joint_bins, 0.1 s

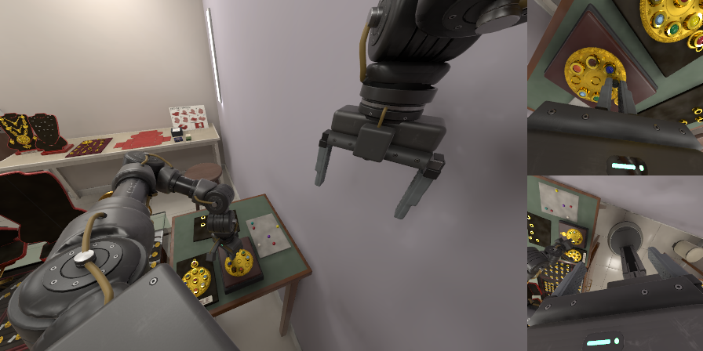R joints 158 -10 -117 90 -39 66 -154, 380 75 538, 0 0 -100, 0 -100 0, 110. L joints 76 67 -106 126 -68 -24 149, 347 402 69, 5 0 -100, -6 100 0, 12. Torso joints 882. Base. Camera 120 56 716, 65 52 -56, 62 -78 0

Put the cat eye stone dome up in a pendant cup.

128 128 128 128 128 128 128 255 128 128 128 127 129 128 127 0 128 128 128 128
